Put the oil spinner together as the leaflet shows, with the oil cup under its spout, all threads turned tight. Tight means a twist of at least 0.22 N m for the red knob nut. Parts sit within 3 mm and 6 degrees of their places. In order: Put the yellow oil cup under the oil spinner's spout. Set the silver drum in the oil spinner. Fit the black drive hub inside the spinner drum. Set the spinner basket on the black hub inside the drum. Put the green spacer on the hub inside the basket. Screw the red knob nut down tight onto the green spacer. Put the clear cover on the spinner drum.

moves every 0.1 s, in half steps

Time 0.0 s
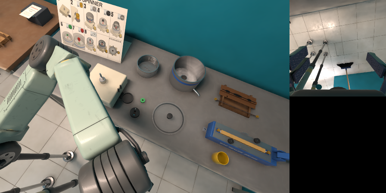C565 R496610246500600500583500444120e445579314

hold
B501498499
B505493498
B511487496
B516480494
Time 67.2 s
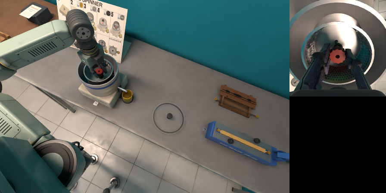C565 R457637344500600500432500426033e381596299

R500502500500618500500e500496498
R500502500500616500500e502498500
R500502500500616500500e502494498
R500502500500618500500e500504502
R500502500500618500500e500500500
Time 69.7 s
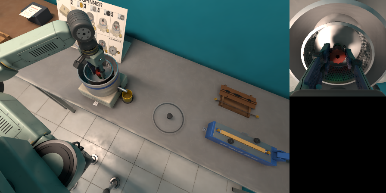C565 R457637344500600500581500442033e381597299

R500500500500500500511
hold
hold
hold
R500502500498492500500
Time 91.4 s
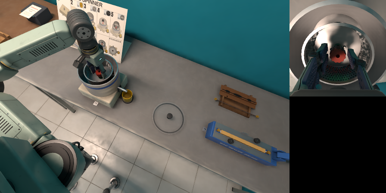C565 R457637344500600500582500443045e381597299

R500500498500432500500
R500500500500398500500e503454478
R500500500500386500500
R498500500500384500500e505462480
R500498500500386500500e502482490
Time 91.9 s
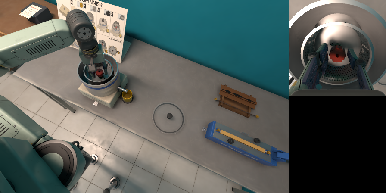C565 R457637344500600500598500520045e382588295

R500500500500386500500e498502500
R500500500500386500500e500502502
R500500500500386500500e498506502
R500500500500384500500e500494496
R500500500500384500500e500500500
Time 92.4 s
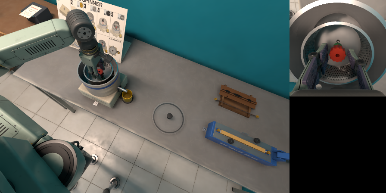C565 R457637344500600500534500594045e382587295

R498500500500386500500e500500500
R500500502500386500500e498502500
R500500500500384500500e498506502
R500500500500384500500e502496498
R500500500500386500500e502498500
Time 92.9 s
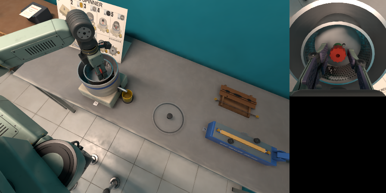C565 R457637344500600500429500571045e382587295

R500500500500384500500e502494498
R500500500500386500500e500504502
R500500500500386500500e500504502
R500500500500388500500e500502502
R500500500500388500500e500506504
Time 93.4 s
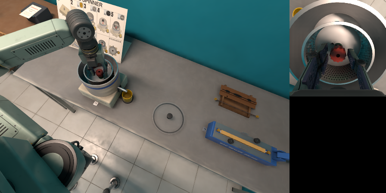C565 R457637344500600500403500476045e382587295

R500500500500386500500e500496498
R500500500500386500500e502498500
R500500500500386500500e502494498
R500500500500410500500e500502502
R500500500500452500500
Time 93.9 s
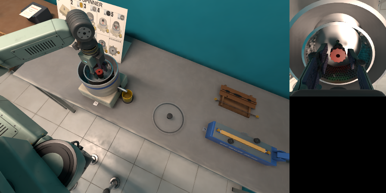C565 R457637344500600500455500411045e382587295

hold
hold
R500500500500500500479
hold
hold
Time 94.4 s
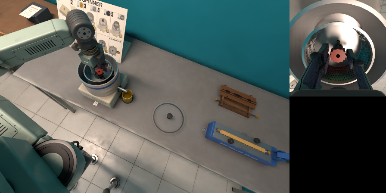C565 R457637344500600500460500408036e382587295

hold
hold
hold
hold
hold
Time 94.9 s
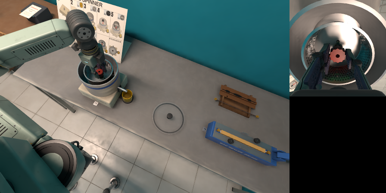C565 R457637344500600500460500408034e382587295

R500500500500524500500
R500500500500564500500
R500500500500596500500
R500500500500608500500
R500500502500610500500e500528514
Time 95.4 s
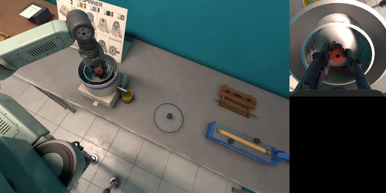C565 R457637344500600500411500454034e381594298

R500500502500608500500e502514508
R500500502500606500500e502496500
R500498502500608500500e502500502
R500498500500610500500e502494498
R500498500500610500500e502502502
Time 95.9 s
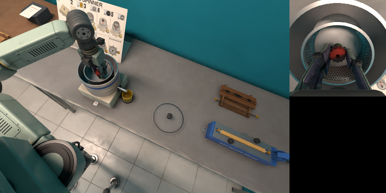C565 R457637344500600500412500547034e381596299

R500498500500608500500e502492498
R502498502500608500500e502498502
R502498500500606500500e500494498
R502498500500608500500e500502502
R502498500500608500500e500504502
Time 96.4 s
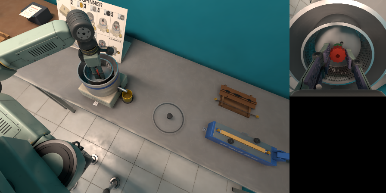C565 R457637344500600500478500598034e381595298

R502498500500610500500e500502502
R502498500500608500500e500498500
R502498500500608500500e500498500
R502498500500610500500e500498500
R502498500500608500500e500498500
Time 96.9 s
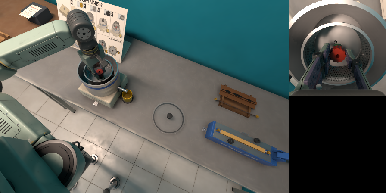C565 R457637344500600500575500566034e381596299

R500498500500608500500e500500500
R500498500500608500500e500498498
R500498500500606500500e500496498
R500498500500610500500e500496498
R500498500500594500500
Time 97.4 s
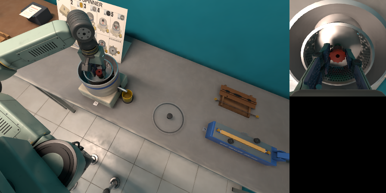C565 R457637344500600500597500477034e381595298

R500498500500574500500
R500498500500556500500
R500498498500542500500
R500498500500528500500
hold
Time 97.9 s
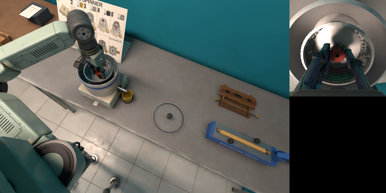C565 R457637344500600500582500443034e381600301

hold
hold
R500498502500504500511
hold
hold
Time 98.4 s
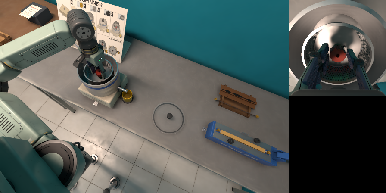C565 R457637344500600500581500442041e382600301

hold
R500494500
R500482500
R502458498e506472496
R504432498e512458496
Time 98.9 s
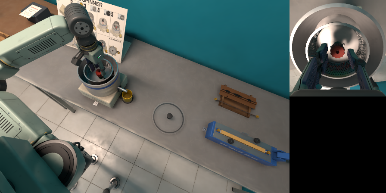C565 R457631344500600500581500442045e382597301

R516418493
R535418483500498500500
R559440472500498500505
R581472463e545458524
R594506457500498500500e551482538
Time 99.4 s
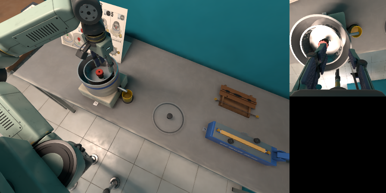C565 R471617338500600500582500442050e391586304

R600526453
R600536453e560506552
R602538455500498500500e566502552
R600538455e571494544
R600538453500498498500e575486537
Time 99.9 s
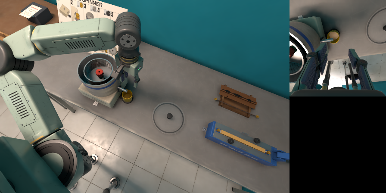C565 R497626326499600500583501444050e408584316

R598536453e579492537
R598536455498498498500e588516547
R600538455e597522545
R600538455500498498500
R598534455e599516529
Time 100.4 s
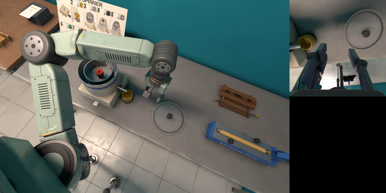C565 R522635314499600500584501445050e432585326

R598534455500498498500e607532530
R598540455500498498500
R594546457
R575552467500498498500
R549560480
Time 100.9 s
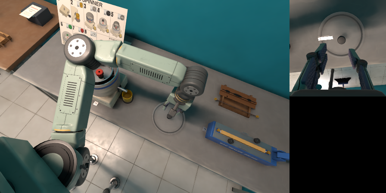C565 R545647303499600500585501447050e458591330

R524558491
R508544496
R502528500
hold
hold
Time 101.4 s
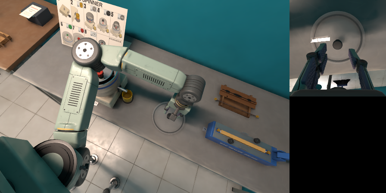C565 R547656302500600500585500447050e461595331

hold
hold
R500508500
R500518500
R498534500
R498546500
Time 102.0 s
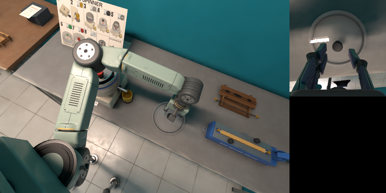C565 R547660302500600500585500447050e461597332

R500554502
R500552500
R500538500
R500526500
R500512500
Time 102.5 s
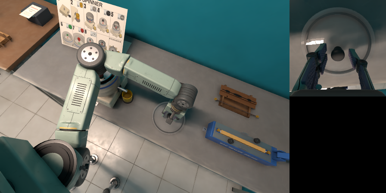C565 R547671302500600500585500447050e462602333

hold
hold
R500500500
hold
hold
R500502500
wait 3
R500500500500500500469
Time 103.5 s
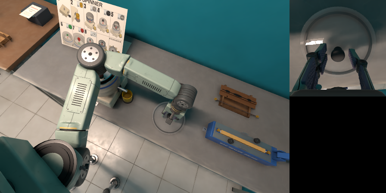C565 R547671302500600500585500447050e462602333

hold
hold
hold
hold
hold
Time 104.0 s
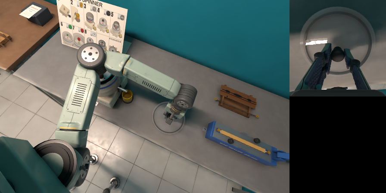C565 R547671302500600500585500447028e462602333

hold
hold
hold
hold
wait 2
R500488500
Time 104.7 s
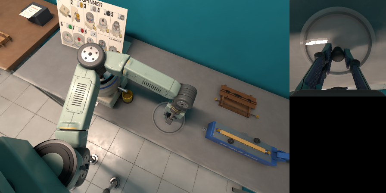C565 R547671302500600500585500447027e462603333

R500470500
R500442500
R498416502
R492398504
R484388507
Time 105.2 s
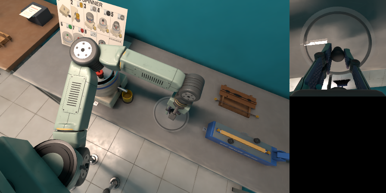C565 R545652303500600500585500447027e460595331

R472394513
R459398521
R443406526
R431414532500498502500
R421428537
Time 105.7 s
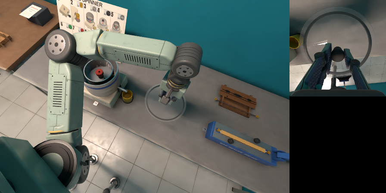C565 R534629308500600500585500447027e447585328

R413440541e416486485
R406454545
R400464545500498500500
R398472549
R398476549
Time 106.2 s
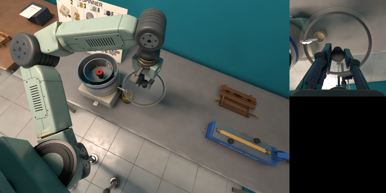C565 R507616321501600500585499448027e424586325

R396476549e411500463
R396476549500498502500e410484449
R398476547e420488449
R396476549e424486443
R396476549e432494448
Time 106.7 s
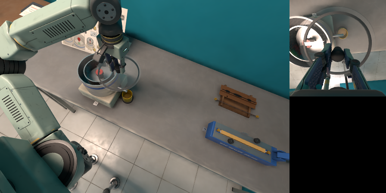C565 R480610333501600499586499449027e402585313

R398474547502498502500e442494450
R402480545e451502458
R413490541e457498459
R435514532e465508469
R457536521e473520483
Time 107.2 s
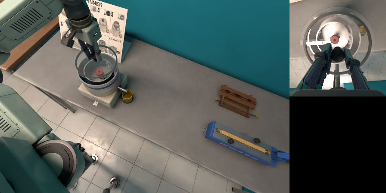C565 R460607343500600500586500449027e389585302

R482542509e482522493
R494534504
R500518500
R500506500
hold
hold
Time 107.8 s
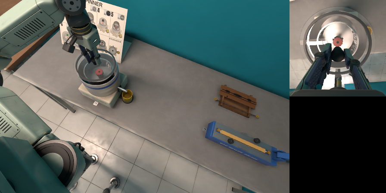C565 R457615344500600500586500449027e386589301

R500508500
R500516500
R500524500e492498490
R500528500e493484482
R500526500e493488484
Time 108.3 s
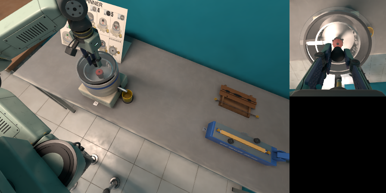C565 R457619344500600500586501449027e385589299

R500520500e494500494
R500516500e496506498
R500512500
R500506500
R500502500
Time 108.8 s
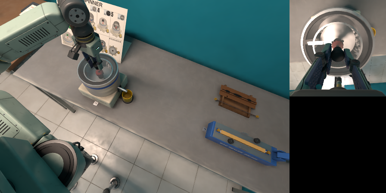C565 R457623344500600500586500449027e384589299

hold
hold
R500502500500500500522
hold
hold
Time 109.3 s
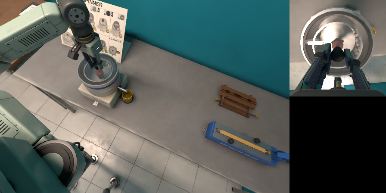C565 R457624344500600500586500449031e384590299

hold
hold
hold
R500494500
R500488500
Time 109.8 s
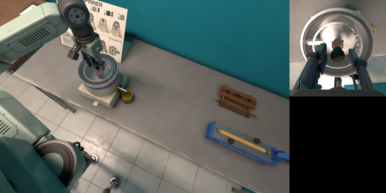C565 R457623344500600500586500449050e384590299

R500474500
R500456500
R500444500500498500540
R502442498
R500452500e514486508
